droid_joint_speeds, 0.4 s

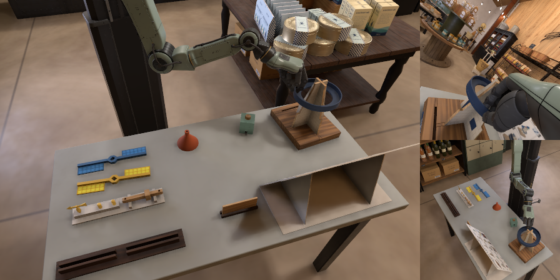R joints -54 7 105 -16 -56 14, 472 472 196, 31 19 -93, 70 61 36, 0, tips 20 47 148, 31 65 150, 9 65 150, -13 51 68. Torso joints 714. Camera 1079 -274 876, -58 35 -74, 51 86 0

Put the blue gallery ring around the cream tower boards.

[0.00, -0.02, -0.09, -0.02, 0.09, 0.04, 1.00, 0.000, 0.000, 0.000, 0.000, 0.000, 0.000, 0.000, 0.000, 0.000, 0.000, 0.000, 0.000, 0.000]
